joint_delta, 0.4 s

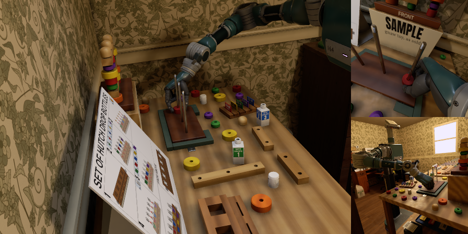R joints 72 63 -88 101 65 -35 56, 590 -189 38, 2 41 -91, 100 -1 1, 19, tips 15 23 124, 15 68 125, 6 45 63, -10 43 56, -22 42 50. Torso joints 698. Base. Camera 712 920 572, -9 -89 -45, -98 15 -10

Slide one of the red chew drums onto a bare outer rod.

R497499500497498502500499t500499500i500501500m500500500r500500500l500500500 B500500500
